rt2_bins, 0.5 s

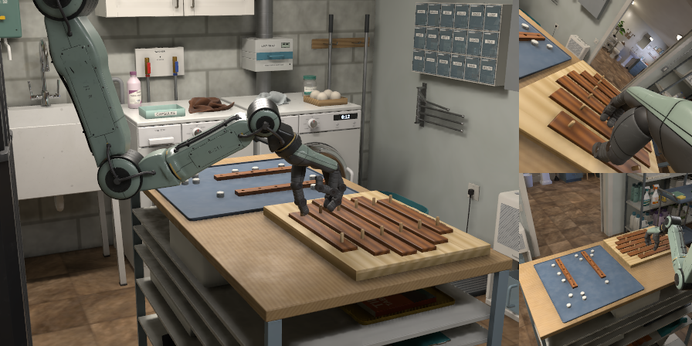R 610 -127 81, 8 -5 -100, 99 8 8, 44, tips 20 24 149, 31 88 150, 8 87 150, -13 51 70. Base. Camera 27 -1492 568, 30 92 -27, 95 -31 0

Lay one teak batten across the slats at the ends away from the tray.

0 146 192 139 130 132 65 161 128 128 128 128 127 128 128 129 128 128 126 133 128 128 128
